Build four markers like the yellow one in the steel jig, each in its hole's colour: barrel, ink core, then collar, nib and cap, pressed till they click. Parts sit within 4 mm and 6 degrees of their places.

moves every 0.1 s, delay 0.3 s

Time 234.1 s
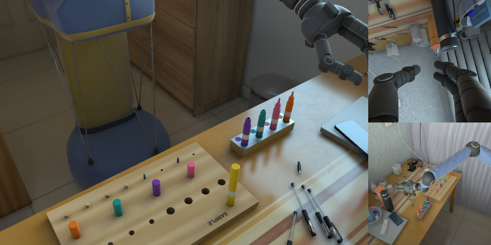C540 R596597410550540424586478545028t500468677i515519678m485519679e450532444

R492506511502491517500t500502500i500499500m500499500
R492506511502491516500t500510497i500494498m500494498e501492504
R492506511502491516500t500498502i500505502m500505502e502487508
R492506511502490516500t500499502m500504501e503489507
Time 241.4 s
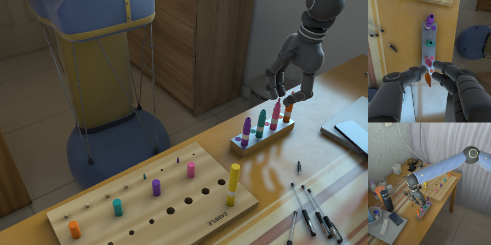C540 R567637444486599509444484581012t500482677i515517678m485516678e473526467

hold
hold
hold
hold
hold
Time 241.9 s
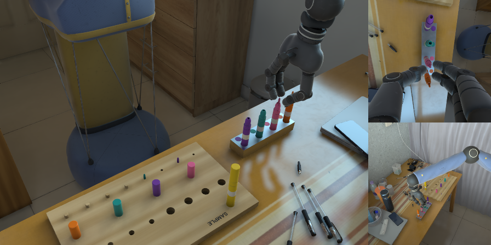C540 R566638444486599509444484581012t500482677i515517678m485516678e473526467

hold
R500498501
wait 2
R499499502
hold
Rt500505500i500496500m500496500
Ri500495500m500495500
Rt500506500i500495500m500495500
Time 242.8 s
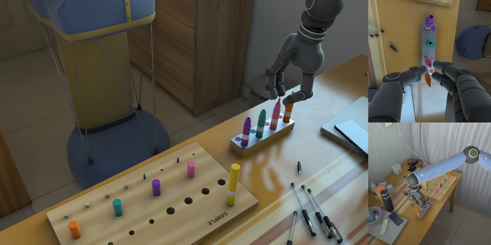C540 R566637444486599509444484581012t500482677i515517678m485516678e473526467

Rt500506500i500495500m500495500
Rt500505500i500495500m500495500
Rt500502499i500498499m500498499
Rt500507496i500494497m500495497
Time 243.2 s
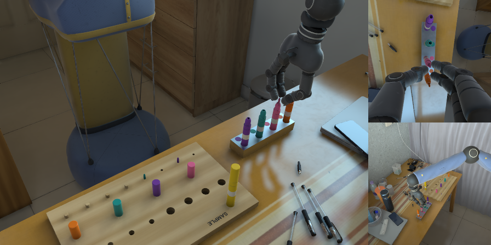C540 R566637444486599509444484581003t500487677i515512678m485512678e473526467

Rt500513493i500490495m500491495
Rt500515493i500488495m500490496
Rt500513494
Ri500488495
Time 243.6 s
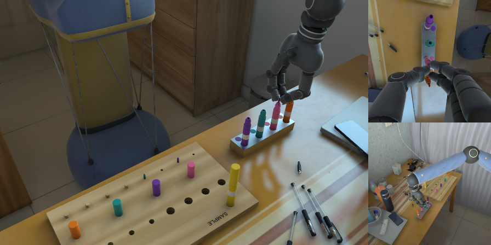C540 R566637444486599509444484581000t500491676i515509678m485507677e473526467

R500502501
R500506501
R499507501i500488495
R499507502
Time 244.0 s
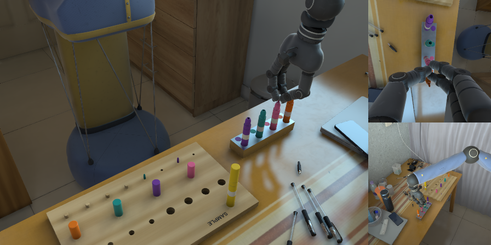C540 R566637444486599509444484581000t500494675i515508677m485504676e473526467

hold
R500506502
hold
hold
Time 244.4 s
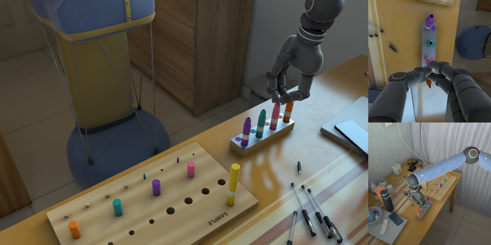C540 R566639444486599509444485581000t500494675i515508677m485504676e473527467

R499502502
R499499502t500508496i500490496m500494497
R499497502t500503499i500497499m500498499
R499496502t500499500i500501500m500501500
